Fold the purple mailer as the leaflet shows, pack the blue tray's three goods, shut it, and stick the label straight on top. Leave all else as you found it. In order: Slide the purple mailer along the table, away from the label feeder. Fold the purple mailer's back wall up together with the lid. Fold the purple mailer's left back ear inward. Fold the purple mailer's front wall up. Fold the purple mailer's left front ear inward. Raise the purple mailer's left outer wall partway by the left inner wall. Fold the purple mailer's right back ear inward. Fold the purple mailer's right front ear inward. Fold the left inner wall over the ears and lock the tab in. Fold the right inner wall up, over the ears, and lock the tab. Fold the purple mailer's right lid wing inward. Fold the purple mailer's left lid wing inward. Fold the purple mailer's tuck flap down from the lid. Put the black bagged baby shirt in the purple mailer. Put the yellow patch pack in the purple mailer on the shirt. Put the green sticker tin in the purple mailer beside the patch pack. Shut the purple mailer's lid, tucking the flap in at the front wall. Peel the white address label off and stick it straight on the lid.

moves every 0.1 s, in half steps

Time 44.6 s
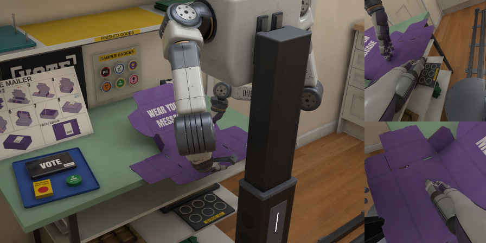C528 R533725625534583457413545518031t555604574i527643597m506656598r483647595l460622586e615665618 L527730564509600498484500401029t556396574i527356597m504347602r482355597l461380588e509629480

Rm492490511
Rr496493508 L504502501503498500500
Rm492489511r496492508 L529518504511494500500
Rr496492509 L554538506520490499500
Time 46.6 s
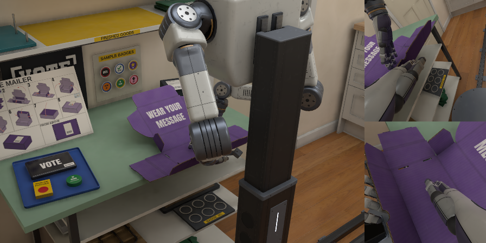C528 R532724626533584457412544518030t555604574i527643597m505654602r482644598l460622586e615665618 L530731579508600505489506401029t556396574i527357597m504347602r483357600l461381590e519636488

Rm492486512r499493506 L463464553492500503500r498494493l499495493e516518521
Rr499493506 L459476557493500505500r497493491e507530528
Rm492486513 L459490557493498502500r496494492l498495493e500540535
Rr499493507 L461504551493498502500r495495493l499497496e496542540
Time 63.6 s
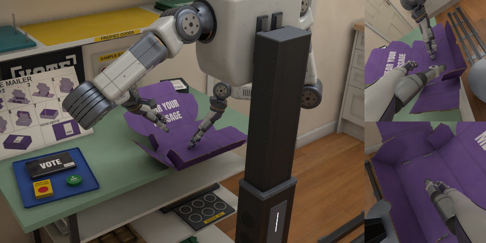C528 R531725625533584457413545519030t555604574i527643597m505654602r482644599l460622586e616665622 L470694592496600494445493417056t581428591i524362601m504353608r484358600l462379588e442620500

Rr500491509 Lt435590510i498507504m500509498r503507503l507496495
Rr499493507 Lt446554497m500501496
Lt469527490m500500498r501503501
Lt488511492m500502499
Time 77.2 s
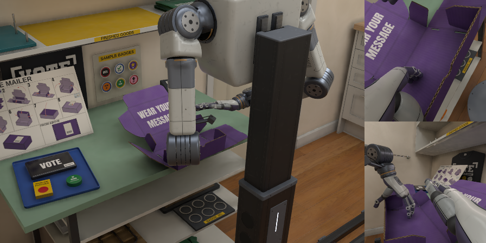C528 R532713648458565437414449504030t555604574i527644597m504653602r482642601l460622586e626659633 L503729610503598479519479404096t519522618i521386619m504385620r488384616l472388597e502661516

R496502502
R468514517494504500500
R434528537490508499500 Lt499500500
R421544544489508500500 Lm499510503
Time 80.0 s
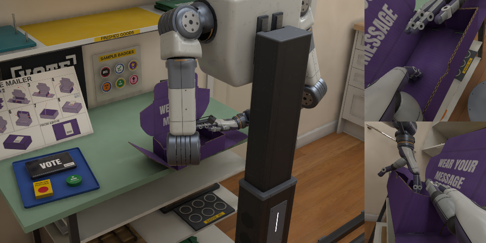C528 R529733644445574461422438490030t556604574i527644597m504653602r482645597l458622584e617664622 L503729610503598479519479404096t516521618i521386619m504385620r488384616l472388597e502661516

R499504501t500500501l499498501
Rl500499501 Lm499510503
Rt501499500l500500501
Lt499501500i500497499m499507502r500498499l500498498
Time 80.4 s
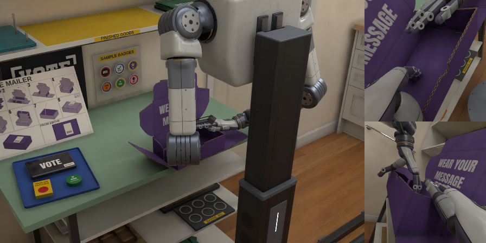C528 R529733644445574461422438491030t556604575i527644597m504653602r482645597l459622584e617664622 L503729610503598479519479404096t516521618i521386619m504385620r488384616l472388597e502661516

Rt500500501l500499502 L498504487t498502499
L498486487i500498499m498506502r500498499l500498498
Rt500501500l500498502 L495456490491500498500t500501499m499506501
Rt499501500 L491422498494502497500m500497499
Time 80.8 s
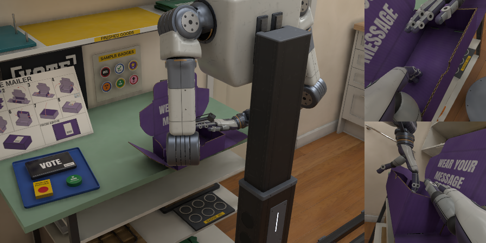C528 R529733644445574461422437491030t557603575i527644597m504653602r482645597l460622584e617664622 L503727608503597476519476405096t514523617i521383618m503390622r487383615l472386595e502661515

Rl500498503 L476408505494510497500t501500500m501493497
Rt500500499 L461412513493518496500m501493497
L464440513493516496500m501495498
Rt499500500l500498503 L480474507
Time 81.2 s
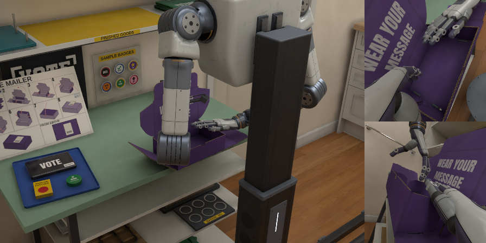C528 R529732644445574461423437491030t556604574i527644597m504653602r482645597l461622585e617664622 L497709609503596472510471405096t515523617i521383618m504383619r487382615l472386594e494662518

hold
Rt501500501 L501500501500500500500
Rt501500500l498499502 L501502501
Rt499500500
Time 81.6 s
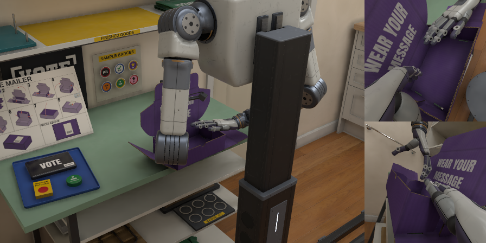C528 R529732644445574461423437491030t557604574i527644597m504653602r482645597l461622586e617664622 L496708609503596471510471405096t515523617i521383618m504382619r487382615l472386594e494662519

Rl498499501
R499508501l498498502 L494498500500502500500t500497502i500508504m500506504r500506504l500505504
Rt498501500 L481486494503516500500t500488506i500513507m500512506r500513506l500510508
Rl497498502 L464472489507530498500t500488506i500513507m500512506r500513506l500510508
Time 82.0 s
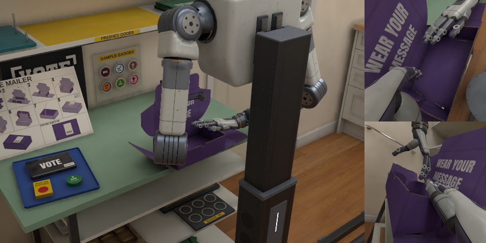C528 R529732644444574462423437490030t555604574i527644597m504653602r482645597l461624585e617664622 L495707609502596471506471404096t515520619i521389621m504388622r488388619l472390598e492662518

Rl497497503 L453466486510538498500i500512504m500512503r500512503l500510506
Rt500500501l497498501 L450466487510540498500t500491503i500512502m500510502r500511501l501509505
Rl497498502 L448466485511540497500t500491502i500510500m500513500r500512500
Rt501499500l497498501 L448468485513540495500m500512500r500512500
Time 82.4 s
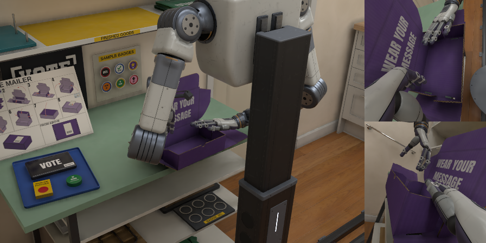C528 R529732644444574462423437490029t555604575i527644597m504653602r482645597l461623585e617664622 L485700606496598479479479405087t515507624i521406627m504403626r488404622l472401605e475656513

Rt501499500l497498502 L448476482514538494500t500495500i500507499m500511500r500512500l500507503
Rl497498501 L447484478515536492500t500489500i500510500m500512500r500512500l500510503
Rt501500500l497498501 L445490474518534489500i500511500m500512500r500511500l500510503
Rl497498500 L444496473519534485500t500490500i500510500m500505500r500505500l500508501
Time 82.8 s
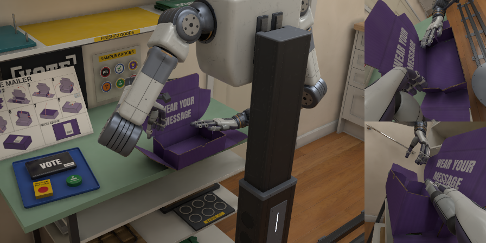C528 R529732644444574462423437490030t555604574i527644597m504653602r482645597l460623585e617664622 L475696602497600491454491412063t515496625i521417626m504418625r488419622l473412609e458643505

Rl497497501 L444502473522532482500t500490500i500505500m500505500r500504500l500506500
Rl497498500 L442506471522530482500t500490500i500503500
Rl497498500 L445512471525526482500t501492499i500505499m500505499l500504500e479456478
Rt500499500l497499499 L448516471526524480500t500498500i500501500m500501500e499484486
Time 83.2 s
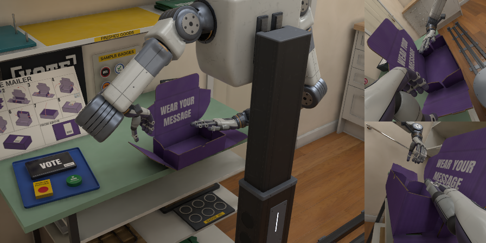C528 R529732644444574462423437490030t556604574i527644597m504653602r482645597l460623585e617664622 L464697596508599506436510424047t515485625i521423625m504423625r488422622l473418609e449629499

Rl497500498 L453526471527520476500t501491499i500505500m500503500
Rt500499500l497501497 L458532472529518475500t499500500i500498500m500499500
Rt500501500l497501496 L466542475529514472500t500501500m500499500
Rl497501496 L471548476529510472500
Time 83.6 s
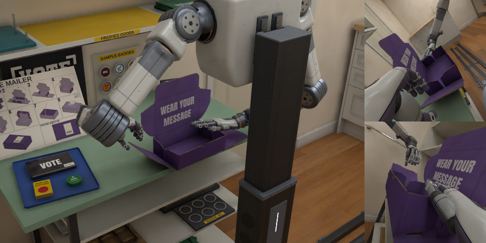C528 R529732644444574462423437490030t555604574i527644597m504653602r482645597l460624584e617664622 L456703591527593523432536436043t515482624i521424625m504424625r488423622l473420609e453634499

Rt499501500l497501496 L476554476527506471500
Rt500499500l497501496 L481556477527504471500
Rl498501496 L484558479527502471500
Rt501499501l498501496 L488556484526500469500
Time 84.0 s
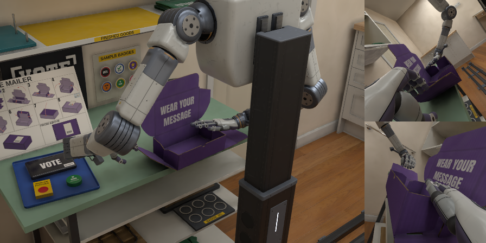C528 R529732644445574462423437491029t554604574i527644597m504653602r482645597l459626581e617664622 L453711587544581538439558447046t515484624i521423625m504423625r488423622l473420609e459646509

Rl498501495 L511544502520500475500
Rt500500501l498501495 L535530524515502481500
Rt498500501 L550522535512502487500
Rl500499499 L551516536512500487500
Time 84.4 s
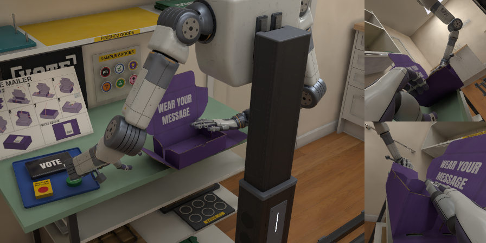C528 R528733644445574461422438491030t555604574i527644597m504653602r482645597l458627576e617665622 L456719589557566549450575457046t515484624i521423625m504423625r488423622l473420609e462654520

Rt498500500l500498502 L553504537508500488500
Rt497501500l501498504 L553490540505500491500e521510503
Rl501498504 L550480540503500494500
Rt500501500l501498504 L548476539503500494500
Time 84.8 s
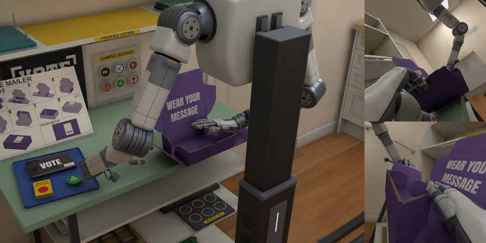C528 R529733644445574460422438492029t552605575i527644597m504653602r482645597l458626578e616664623 L468717597562558554456582462046t515484624i521423625m504422625r488423622l473420609e467657522

Rt499501500l501498504 L547472538504500496500
Rt503499500l501498504 L540466534504500496500
Rl501498504 L537468531504500496500
Rl501498504 L535474530
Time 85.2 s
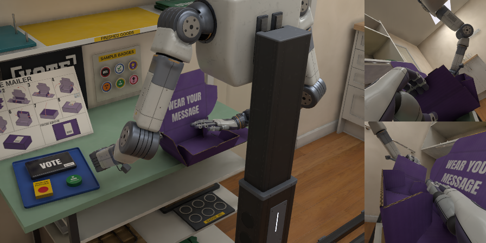C528 R529733644445574460422438492029t553605575i527644597m504653602r482645597l459625580e616664623 L476712604563555555459584464046t515484624i521423625m504423625r488423622l473420609e471658521

Rt503499500l501498504 L535486530
L534498528
Rl500498503 L529514524495500506500
Rt500500499l499497503 L522524520486500515500
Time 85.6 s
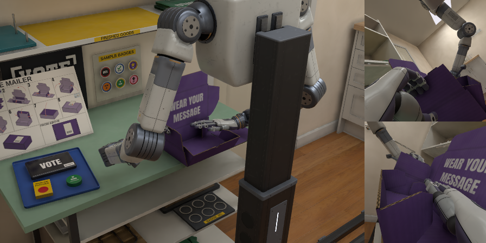C528 R529733644445574461422437491030t556603575i527644597m504653602r482645597l461625583e617664622 L483710610563555555458584464046t515484624i521423625m504423625r488423622l473420609e475660521

Rl499497504 L515524514481500521500e491492486
Rt499500500l499497504 L512518511477500525500
Rt499500500l499497504 L510512507476500529500
L509506508477500528500
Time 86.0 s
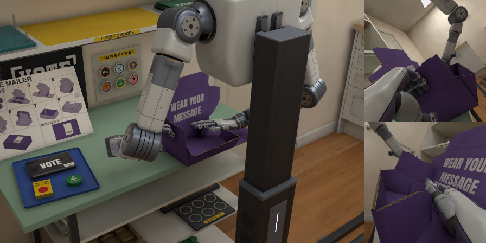C528 R528732644445574461423437491030t555604574i527644597m504653602r482645597l461623585e617664622 L486714612552572545445569453046t515484624i521423625m504423625r488423622l473420609e472658518

L506502505487500518500
Rt501500500
hold
hold
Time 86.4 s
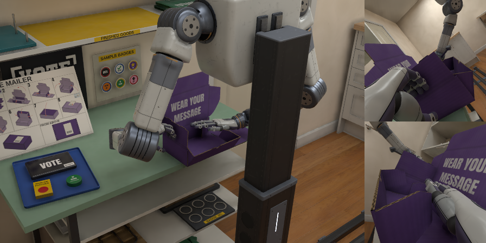C528 R529732644445574461423437491030t555604574i527644597m504653602r482645597l461623585e617664622 L486715612547579540440562449046t515484624i521423625m504423625r488423622l473420609e471656516

Lm499499500
Rl498498503
R501504499493500496500 L491502495t500510500i500490500m499488500r500490500l500491500
R504498496484500494500l498498502 L472502480t500521500i500479500m500478501r500480500l500481496
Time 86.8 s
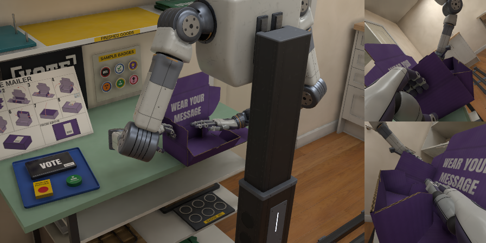C528 R529732644445574460422438492030t555604574i527644597m504653602r482645597l460623586e617664622 L485715612547579541440562449056t515488625i521417625m503417625r488417622l472414610e471656516

R505496491476500491500 L456502465501502499500t500529498i500476499m501461496r500474499l500476491
R505494491473502491500 L449502458503502497500t500529493i500472493m501468493r500478497l500477487
R505490491471502490500 L446504456501502496500m501482494r500482495
R508490491471502490500 L441502454t500509495i500489495m500494496r500488495l499490493
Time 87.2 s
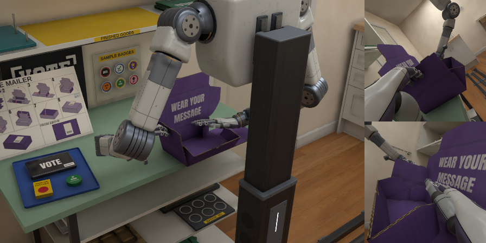C528 R530729642449569449419441502030t555604574i527644597m504653602r482645597l460623585e618664623 L475715603549577541441564450096t515520619i521387620m504383620r488389618l473391599e468654514

R510490493474500490500 L436500452500502500500t502503498e470480489
R513494495476500491500e512494514 L425498445t501500500m500501500r500497499e465474487
R515496498480500492500 L423492442496500504500t502500499m500502501
R518498501484502494500 L428476448489498512500t499500499l500499499
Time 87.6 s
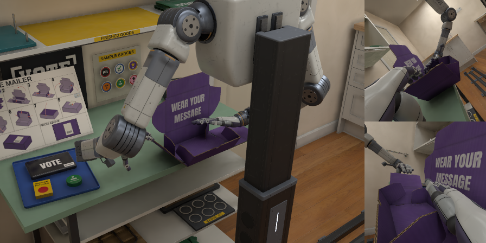C528 R532727640452565441417445508030t555604574i527644597m504653602r482645597l461623585e621663624 L460714592547579540440562449096t517521618i521385619m504384620r487384617l472388597e462649511

R520500502487502496500 L447460463484498518500
R520502505 L478442488478496524500m500501500
R520504508l497498501 L509434511474494528500t499500500
R520506508494500497500 L531436526471490528500
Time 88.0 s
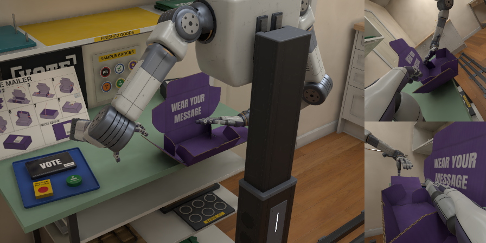C528 R536726641451564440417446510030t555604574i527644597m504653602r482645597l461622586e623662624 L456703589531591527433541439096t515521618i521385619m504385620r487384617l473390598e456637500

R519506509l496499500 L542448534474484525500
R517504511l497498501 L553462537477478522500e470448483
R516504512t499500500 L560472538478474521500e471464496
R515504514t501500500l497498502 L565482535479472516500e486490506
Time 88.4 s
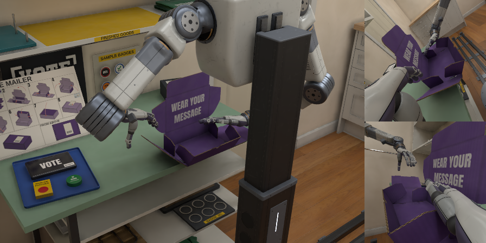C528 R539726642452563440416446510030t555604574i527644597m504653602r482645597l460621586e624661625 L466696596513598514438519424096t515521618i521385619m504385620r487384617l473390598e450626496

R513506512t501500500l497499501 L565486535479470514500e510524509
R513506512 L565492533481466509500e542554511
R510508509t499500500 L562498533482464508500e568576511
Rt501500500 L561504529485462508500
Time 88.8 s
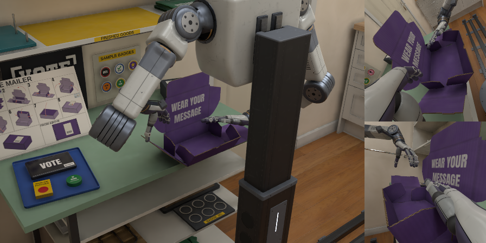C528 R541726644451564440417446510030t556604574i527644597m504653602r482645597l460622586e625661626 L479695601504600503457504410096t515521618i521385619m504385620r488384617l473390598e457636498

R503506503t499500500 L558506529486462506500
L561508529486460503500
Rt499500500 L559508530486462503500
L559508533485462505500
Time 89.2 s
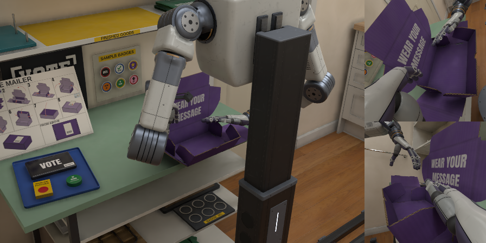C528 R542726644451564440417446510030t555604574i527644597m504653602r482645597l460622586e625661626 L490696606502600495480496402096t515521618i521385619m504385620r487384617l473390598e478651504

Rl498499502 L551506528487468505500
L528502517493482502500
hold
Rl498498502 L497502500499500501500
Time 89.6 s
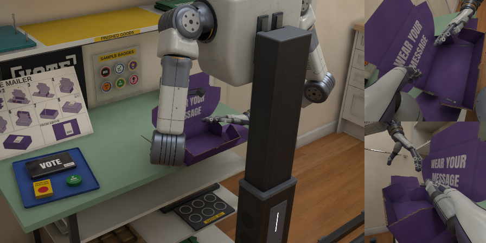C528 R542726644451564440417446510030t555604574i527644597m504653602r482645597l460624585e625661626 L497697609502599489494490401096t515521618i521385619m504385620r488384617l473390598e491658510

Rl498499501 L497502500
L500500503500500500500
L503502503
Rl497497503 L521526506499488501500
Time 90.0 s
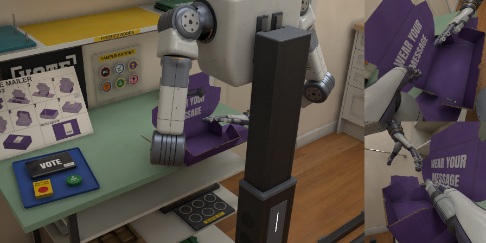C528 R542726644451564440417446510030t555604574i527644597m504653602r482645597l460625583e625661626 L497697610501599489495489401096t515521618i521385619m504385620r487384617l473390598e491658510

L547556511496476502500
L567576516494466500500
L571580517493466502500e587504520
L557578515494472503500e536508520
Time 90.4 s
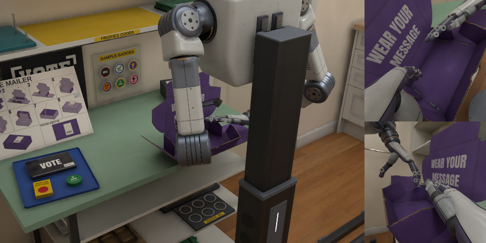C528 R542726644451564440417446510030t555604574i527644597m504653602r482645597l460623585e625661626 L510712612503599485517485403096t515521618i521385619m504385620r488384617l473390598e509659513

L535576513496480502500e488512519
L513572509497490500500e464514521
Rl497497503 L500564508496496499500e467514524
L491546513489500498500
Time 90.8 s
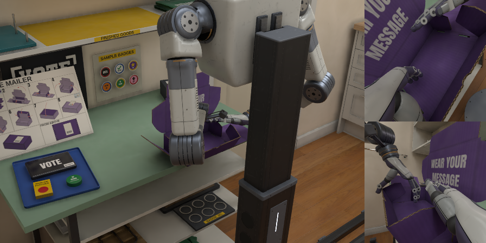C528 R541726644451564440417446510030t555604574i527644597m504653602r482645597l460623585e625661626 L513726614504598482524482405096t515521618i521385619m504385620r488384617l473390598e505662517

L488526522483500498500e478522550
Rl498497503 L488518522484502499500e474518544
L491524513e473510527
L494522503e482502508
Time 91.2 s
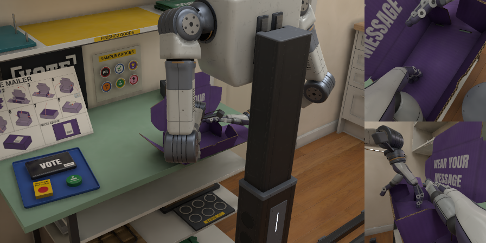C528 R542726644451564440417446510030t555604574i527644597m504653602r482645597l459622586e625661626 L511729617504597475523475406096t516522617i521385619m504388620r488384617l473390598e501665525

Le492500500
Rl499498502 Lt499498501m500496501
Lt499496502m500496500r500504503l499502501
L496516499496500499500t499492503i500503501m500497500
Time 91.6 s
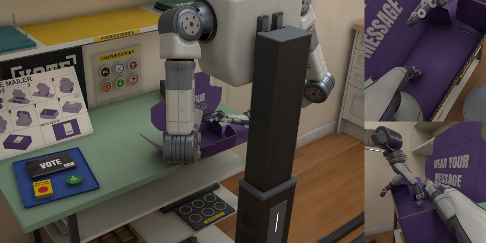C528 R542726644451564440417446510030t555604574i527644597m504653602r482645597l460622586e625661626 L511729617504597476524476406096t516522618i521385619m504388620r488386618l473392600e500665525

hold
Rl499499502
hold
Rl499498502
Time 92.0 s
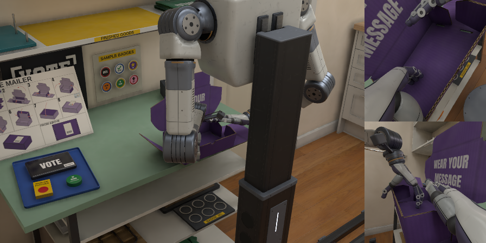C528 R542726645451564440417445510030t555604574i527644597m504653602r482645597l460624584e625661626 L511729617504597477524477406096t515516620i521388620m504388619r488388620l473394601e500665525

Rl499498502
Rl498497503
hold
R499514499497502497500
R499518501506504500500 Lt500501500i500499500
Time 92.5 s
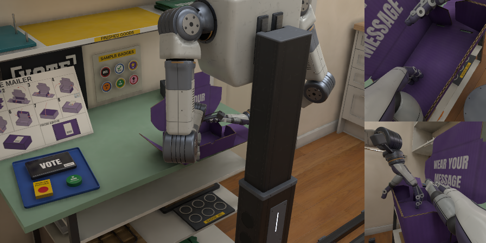C528 R542726645451564441417445510030t555604574i527644597m504653602r482645597l461623586e625661626 L511729617504597477524477406096t515515620i521388620m504389619r488388620l473394601e500665524

R496522504510506501500
R496522507513506501500l497499500 Lt500502499
R495522509514504502500l497499500 L497514497t500503499i500499500m499495500
R496524510514504502500l497499499 Li500499499
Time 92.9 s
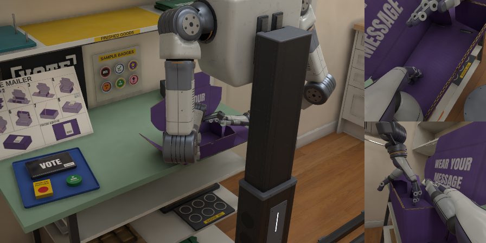C528 R540729646446570452419441505030t555604574i527644597m504653602r482645597l461622586e625661623 L511729617504597477524477406096t516517620i521387620m505388619r488388620l473394601e500665524

R498524511513502504500l497499499
R498524511513502504500l496499499 Lt499501499
R498524514514502502500t502500500l496500498 Lt499500500
R496524513514500502500l496500497 Lt500496501i500502501m500497501r500496497l499493495
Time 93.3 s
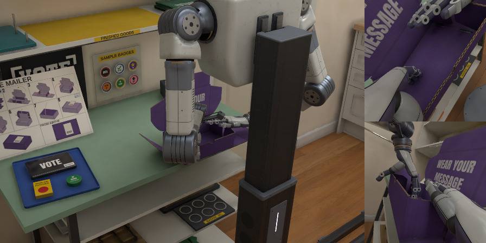C528 R540731649443573463422438497030t556604574i527644597m504653602r482645597l461622586e623662622 L511729617504597478524477405096t515519619i521386619m504388619r488388620l473394601e500665524

R496522510508500500500t499500500l496501496 Lt500493502i500503502
R496516507t499500501l496502495 Lt500503498i500499500m500496501l500496497
Rt499500501l497502495 Lt500506498l500497498
Rl497502494 Li500497499m499494502
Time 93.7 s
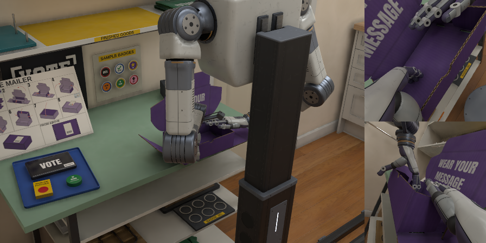C528 R540733650442575468422437493029t555604574i527644597m504653602r482645597l459624584e622662621 L511729617504597478524478405096t515517619i521387620m505389619r488385617l472390598e500665524

Rt501499501l498502495 Lm499493501
R497500503500500500500t500499501l499502495 L497502503500500500500m499492501
Rt502499501l500500499 Li500501500m499491500
R500500500l500496503 Lm499491500
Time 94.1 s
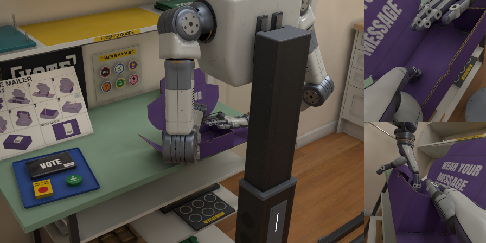C528 R539733651443575468422438493029t555604575i527644597m504653602r482645597l458627577e623662621 L511729618503598480524480405096t515521618i521385619m504385621r488384617l472388597e500664523

Rl501495506
Rl501498503 Lm499495499
R500504500499500501500l501500502 L499508499494500497500
R500508500496500502500l501500502 L499516499491500498500
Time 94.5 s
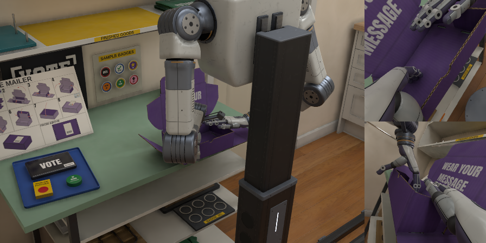C528 R540733650442575468422437494030t556604575i527644597m504653602r482645597l458624582e623662621 L511729617503598479524479405096t515521618i521386619m504384621r488384617l472388597e500664524

R500510500 L497520497
R500510500497500500500l501499502 L498520496m500496499
Rl501499502 L497520494
Rl500498503
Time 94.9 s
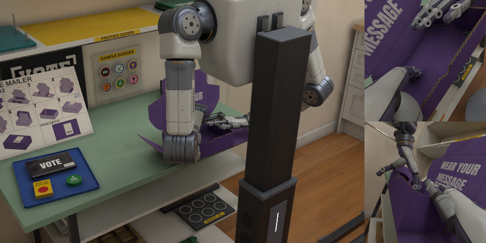C528 R540733650442574467423437494030t556604574i527644597m504653602r482645597l460624582e622662622 L511729617503598480524480405096t515521618i521386619m503384619r488384617l472388597e500664524

hold
Rl499497504 Lm500496501
Rl499498502
Rl499498502 Lm500497502
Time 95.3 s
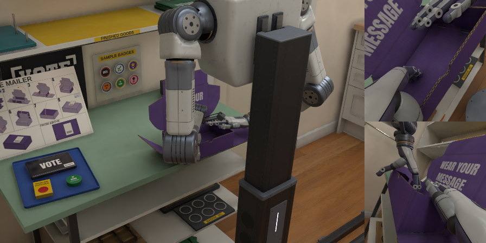C528 R540733650442574467423437494030t556604574i527644597m504653602r482645597l461623584e622662622 L511730617503598480524480405096t515521618i521386619m504384619r488384617l472388597e500664524

Rl498498502 Li500497498m500494500r500498498l500497498
R499510501l498499502 L498506496t498502499
R499512501 L498490496i500498499
R500514503499500499500l498498503 L497466497t500502499m500494499
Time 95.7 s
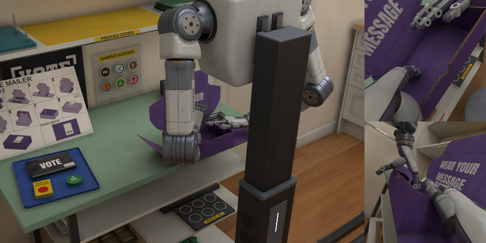C528 R540733650442574467423437494030t556604574i527644597m504653602r482645597l460624584e622662622 L511729617503598479524478405096t514523617i521383617m504380619r487383615l472385595e500664523

R499516501499500499500 L496442502494502497500m500499499
R500516500499500499500l498496504 L490432505494510497500m500503500
R500518500499500499500l498495505 L478436509494520497500m500504500
Rt501499500 L467442516494526497500m500503500
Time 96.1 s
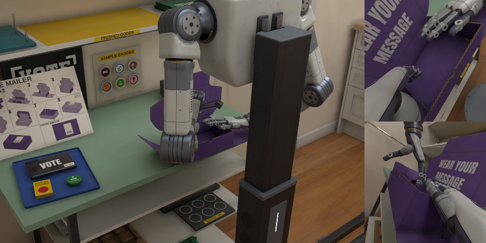C528 R540733651441575469423436493029t555604574i527644597m504653602r482645597l460622586e622662621 L509716617503597475517475405096t515524617i521383618m504381619r487382615l472385594e497665525

Rt501499500l498498501 L464448519494530497500
L472464515496522496500
Rt501499501 L486482509497510497500
Rl498499501
